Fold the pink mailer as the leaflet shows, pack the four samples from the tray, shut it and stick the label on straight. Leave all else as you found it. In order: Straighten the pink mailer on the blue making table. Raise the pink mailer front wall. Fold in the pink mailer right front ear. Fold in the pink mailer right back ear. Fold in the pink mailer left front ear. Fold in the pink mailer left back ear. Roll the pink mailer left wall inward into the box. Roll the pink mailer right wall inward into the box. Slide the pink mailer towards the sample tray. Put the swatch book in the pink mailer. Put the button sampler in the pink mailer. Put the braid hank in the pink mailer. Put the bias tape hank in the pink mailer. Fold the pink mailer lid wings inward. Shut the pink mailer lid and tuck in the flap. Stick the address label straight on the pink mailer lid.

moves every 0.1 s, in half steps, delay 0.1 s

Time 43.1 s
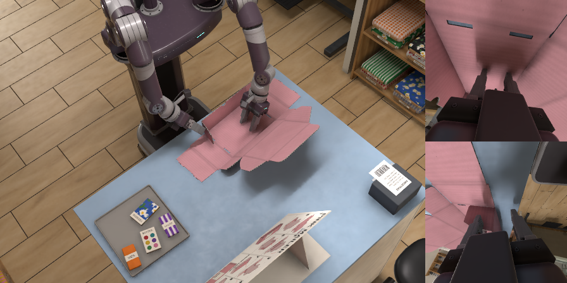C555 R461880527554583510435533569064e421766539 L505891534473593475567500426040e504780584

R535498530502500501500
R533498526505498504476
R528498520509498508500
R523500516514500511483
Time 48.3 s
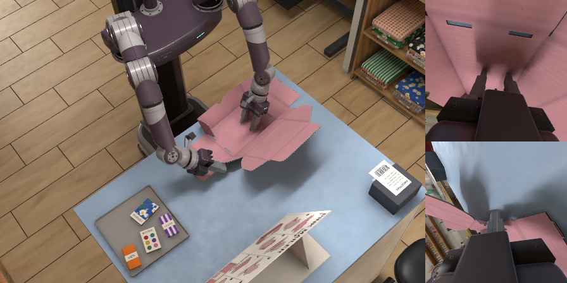C555 R485882486576564510437577490000e425793519 L505891535473593476567500425040e504780584

R503472554
R515480555
R526486557
R532490556
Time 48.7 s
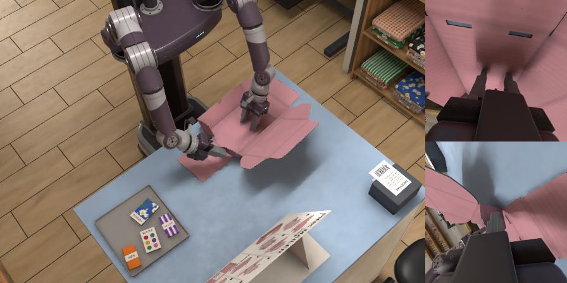C555 R486877497576564510436577491000e426783524 L505891535473593476567500425040e504780584

R535498546
R537504537
R539512531
R540516524
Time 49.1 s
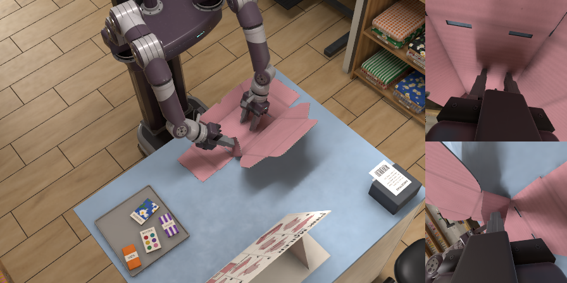C555 R494877507576564511436577491000e431781530 L505891535473593476567500425040e504780584

R537522514
R533524506
R527526501
R521522496
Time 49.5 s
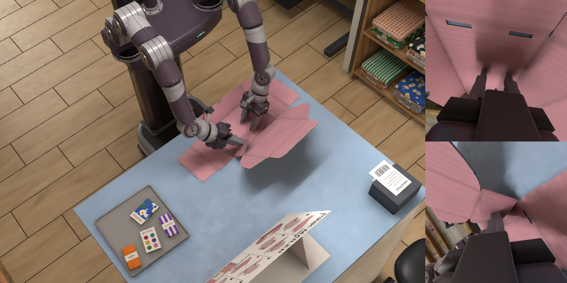C555 R502882510576564511437577491000e437785531 L505891535473593476567500425040e504780584

R511512496
hold
hold
hold
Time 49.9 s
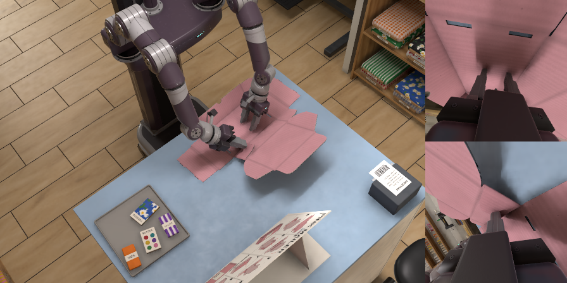C555 R504884509576564511437577491000e439788531 L505891535473593476567500425040e504780584

hold
R497496500
R474474494
R449452484
R437450467
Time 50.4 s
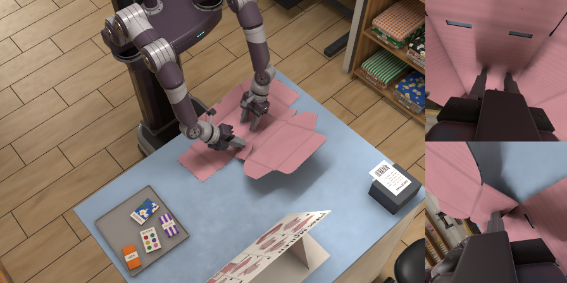C555 R501882509576564511437577491000e437786531 L505891535472593476567500425040e504780584

R435460453
R435460450
R439460458
R460476476
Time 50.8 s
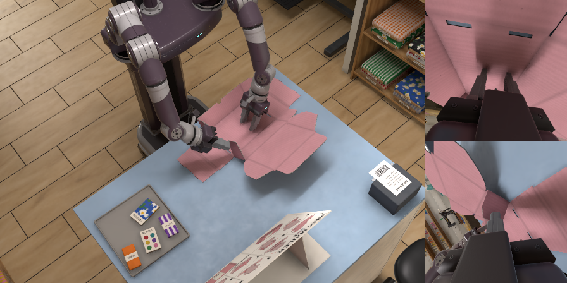C555 R487872500576564511437577491000e427778528 L505891535473593476567500425040e504780584

R486492492
hold
hold
R500496503503502503540 L496516502
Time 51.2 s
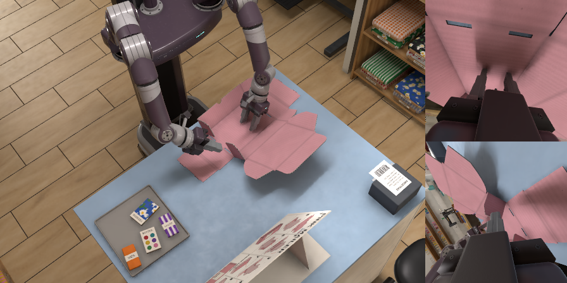C555 R482869497576564511437577491000e423776527 L505891535473593476567500425040e504780584

R499490507513516516500 L496494502
R499482514525528530500 L496468505497500500460
R497474523531534535500 L503432518493498497500
R497472526531536535500 L511408537488496493500
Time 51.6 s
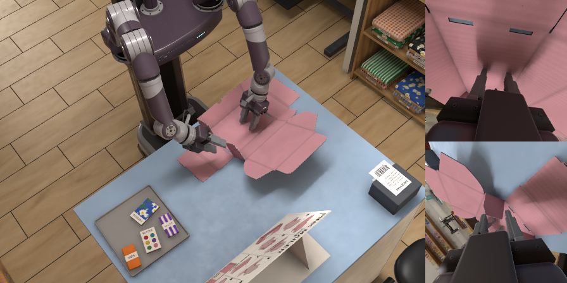C555 R482868498569571510428569506040e425771530 L505888535473593476567500425028e503777585

R497474526530536537500 L515402543483494492500
R500476526530534537500 L515412545485496493500
R509480530531534535500 L505440563487498494500
R520488542531534535500 L495472583487500494500
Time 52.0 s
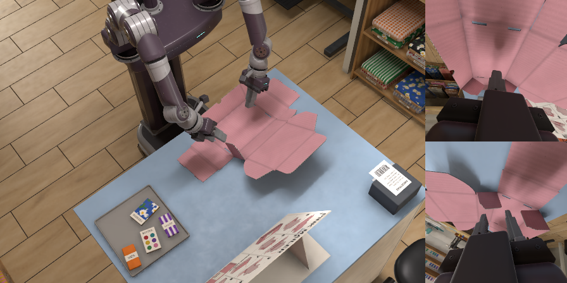C555 R482862504551585512419543540040e429761536 L507868543479591464569488429000e500759599

R539498560528532533500 L489490596487502494500
R558508575525530530500 L486498604488502493500
R562524573521524525500 L486502604489502494500e480492576
R554542564516518518500 L485506601488502496500e488494562
